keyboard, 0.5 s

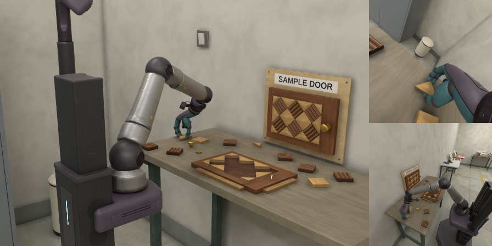R -6 557 1873, 0 100 -1, -70 0 72, 33, tips 15 24 124, 23 71 125, 6 72 125, -10 41 66, -21 39 59. Base. Camera 1377, 0 26 97, 100 0 0

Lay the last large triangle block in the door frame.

> r1 x19 thumb 1 14 -4 index -1 -6 -2 middle 0 -4 -2 ring 0 0 -3 little 1 0 -3
